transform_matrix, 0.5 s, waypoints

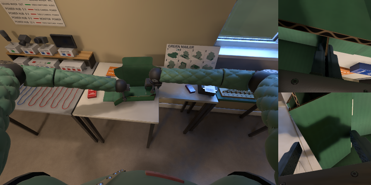R 760 -102 66, 35 2 -94, -5 100 0, 87. L 770 124 35, 59 3 -81, -5 100 0, 2. Base. Head 0 50. Camera 142 0 753, 64 0 -77, 0 -100 0
right matrix: -0.936 -0.047 0.348 0.760 -0.043 0.999 0.017 -0.102 -0.349 0.001 -0.937 0.066; gripper: 0.087
left matrix: -0.808 -0.048 0.587 0.770 -0.038 0.999 0.028 0.124 -0.588 0.000 -0.809 0.035; gripper: 0.002
base: 0.000 0.000 0.000
head: -0.002 0.872

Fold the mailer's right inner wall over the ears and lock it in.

right matrix: -0.864 -0.048 0.502 0.761 -0.105 0.991 -0.085 -0.108 -0.493 -0.126 -0.861 0.037; gripper: 0.033
left matrix: -0.827 -0.046 0.561 0.771 -0.039 0.999 0.024 0.124 -0.561 -0.002 -0.828 0.037; gripper: 0.000
